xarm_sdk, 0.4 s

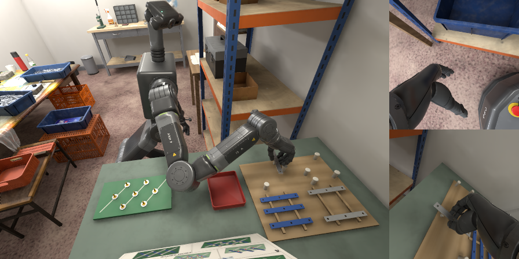R 462 -439 909, -1 0 -100, 100 -4 -1, 12, tips 15 31 125, 21 60 126, 4 57 126, -13 55 122, -27 54 110. L 105 399 347, -27 -48 -84, -57 -63 54, 96, tips 15 12 123, 21 -106 124, 4 -106 125, -13 -107 122, -28 -104 102. Base. Camera 112 -866 1472, 5 76 -65, 99 -12 -6
right.set_servo_cartesian([461.6, -439.1, 908.8, -179.6, -0.2, 88.0])
right.set_gripper_position(106)
right.move_thumb(14.7, 31.5, 125.0)
right.move_index(21.2, 59.7, 125.9)
right.move_middle(3.8, 57.2, 125.7)
right.move_ring(-12.7, 54.6, 121.9)
right.move_little(-27.2, 53.9, 109.5)
left.set_servo_cartesian([104.6, 399.4, 347.4, 147.4, -5.9, -38.5])
left.set_gripper_position(850)
left.move_thumb(15.1, 12.0, 123.1)
left.move_index(21.1, -105.7, 124.2)
left.move_middle(4.0, -106.2, 125.3)
left.move_ring(-12.5, -106.9, 121.5)
left.move_little(-28.1, -104.4, 102.2)
base.move(0.0, 0.0, 0.0)

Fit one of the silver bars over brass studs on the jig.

right.set_servo_cartesian([457.0, -438.3, 911.7, -180.0, -0.1, 87.9])
right.set_gripper_position(0)
right.move_thumb(14.3, 41.0, 122.4)
right.move_index(21.0, 55.2, 124.6)
right.move_middle(4.0, 54.1, 124.5)
right.move_ring(-12.3, 53.6, 121.9)
right.move_little(-27.6, 54.7, 109.5)
left.set_servo_cartesian([102.6, 399.5, 347.8, 147.5, -6.2, -38.5])
base.move(-79.5, 35.2, -10.8)
